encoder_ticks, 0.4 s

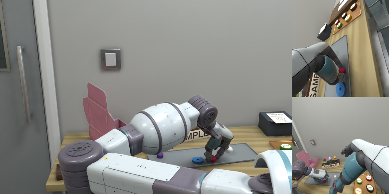R joints 93 33 -18 130 67 -81 69, 634 -31 310, 7 78 -62, 94 15 29, 119, tips 21 -14 152, 30 130 154, 6 130 155. L joints 116 69 -75 121 73 -60 -2, 714 266 26, 24 20 -95, -63 78 0, 11, tips 22 -35 153, 23 -78 155, 8 -54 93. Torso joints 276. Base. Camera -534 402 660, 95 9 -31, 8 -100 -2
3103,2429,1848,3532,2812,1127,2831,119,21,-14,152,30,130,154,6,130,155,3362,2831,1200,3422,2873,1369,2028,11,22,-35,153,23,-78,155,8,-54,93,276,0,0,2048

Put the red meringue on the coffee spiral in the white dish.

3103,2429,1848,3532,2812,1127,2831,119,21,-14,152,30,130,154,6,130,155,3362,2831,1200,3422,2873,1369,2027,0,21,-38,152,23,-73,153,8,-54,89,276,0,0,2048
